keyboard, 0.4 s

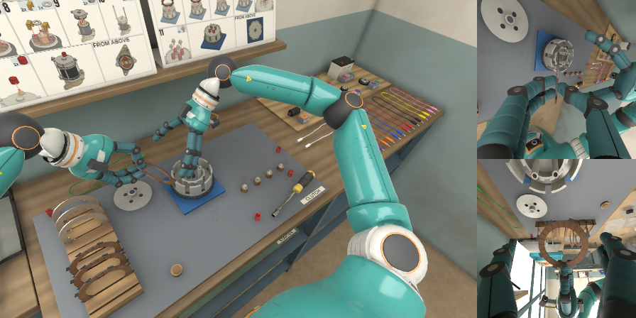R -126 474 450, -50 77 -41, 63 0 -78, 126, tips 0 -75 145, 12 74 146, -12 74 146. L -187 455 381, 48 76 44, 50 -65 57, 0, tips 0 9 145, 12 -7 147, -12 -7 147. Base. Camera 692, 7 73 68, 100 -9 0

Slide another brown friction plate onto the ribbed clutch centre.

R> a19 f12 s17 k2 e1 j2 L> a1 f2 w15 i4 e6 l1
